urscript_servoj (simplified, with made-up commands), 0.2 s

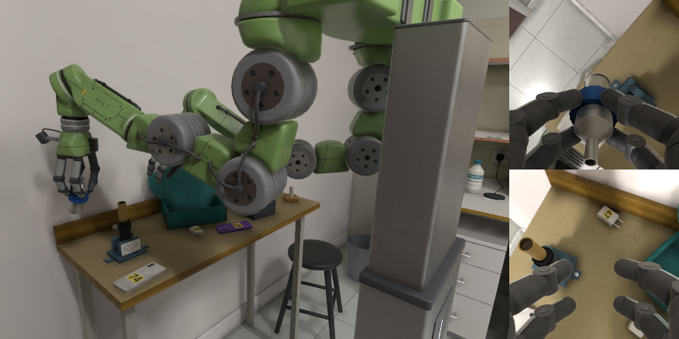R joints -34 2 68 54 31 -111 133, 584 111 233, 50 23 -83, 41 -91 0, 34, tips 18 -25 147, 18 25 146, -18 25 146, -18 -25 146. L joints 16 14 86 15 54 -140 168, 580 344 237, 10 3 -99, 64 -77 4, 14, tips 21 12 144, 18 -18 146, -18 -18 146, -18 17 146. Torso joints 725. Base. Camera -245 622 492, 64 -73 -25, -75 -66 2
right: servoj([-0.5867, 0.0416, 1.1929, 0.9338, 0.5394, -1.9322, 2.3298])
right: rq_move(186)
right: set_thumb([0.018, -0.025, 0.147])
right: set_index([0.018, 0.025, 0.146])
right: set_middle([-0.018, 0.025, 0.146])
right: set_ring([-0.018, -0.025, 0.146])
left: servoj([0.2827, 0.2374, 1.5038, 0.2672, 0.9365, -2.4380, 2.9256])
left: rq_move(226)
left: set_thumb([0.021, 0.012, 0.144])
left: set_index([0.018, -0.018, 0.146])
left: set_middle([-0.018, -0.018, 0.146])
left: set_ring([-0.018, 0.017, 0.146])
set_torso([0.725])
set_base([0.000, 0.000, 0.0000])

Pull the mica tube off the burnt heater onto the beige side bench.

right: servoj([-0.6440, 0.2432, 1.0779, 0.7730, 0.5031, -1.8465, 2.2920])
right: rq_move(184)
left: servoj([0.3496, 0.2091, 1.5057, 0.3086, 0.9174, -2.4092, 2.8819])
left: rq_move(254)
left: set_thumb([0.018, -0.016, 0.126])
left: set_index([0.018, 0.028, 0.114])
left: set_middle([-0.018, 0.026, 0.115])
left: set_ring([-0.018, -0.027, 0.116])
set_base([0.000, 0.000, 0.0001])
